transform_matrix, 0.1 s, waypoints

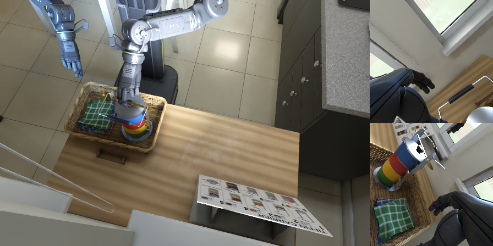R 428 -80 241, 19 -11 -98, 83 55 10, 62, tips 12 2 104, 20 76 105, 5 77 105, -8 34 55, -18 33 50. L 566 193 364, 16 0 -99, -99 0 -16, 58, tips 13 -4 104, 20 -75 106, 5 -75 106, -8 -34 55, -18 -33 50. Base. Camera 945 436 1069, -42 -5 -91, -21 98 4
right matrix: -0.523 0.832 0.185 0.428 0.831 0.546 -0.109 -0.080 -0.191 0.097 -0.977 0.241; gripper: 0.062; thumb: 0.012 0.002 0.104; index: 0.020 0.076 0.105; middle: 0.005 0.077 0.105; ring: -0.008 0.034 0.055; little: -0.018 0.033 0.050
left matrix: -0.002 -0.987 0.158 0.566 -1.000 0.002 0.000 0.193 0.000 -0.158 -0.987 0.364; gripper: 0.058; thumb: 0.013 -0.004 0.104; index: 0.020 -0.075 0.106; middle: 0.005 -0.075 0.106; ring: -0.008 -0.034 0.055; little: -0.018 -0.033 0.050
base: 0.000 0.000 0.000

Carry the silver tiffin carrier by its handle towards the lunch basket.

right matrix: -0.528 0.829 0.186 0.401 0.824 0.553 -0.123 -0.085 -0.205 0.088 -0.975 0.264; gripper: 0.074; thumb: 0.012 -0.006 0.104; index: 0.020 0.085 0.105; middle: 0.005 0.084 0.105; ring: -0.008 0.034 0.054; little: -0.017 0.033 0.050
left matrix: -0.003 -0.994 0.112 0.507 -1.000 0.003 0.000 0.239 0.000 -0.112 -0.994 0.371; gripper: 0.070; thumb: 0.013 0.004 0.104; index: 0.020 -0.082 0.106; middle: 0.005 -0.082 0.106; ring: -0.008 -0.033 0.056
base: 0.000 -0.001 0.000
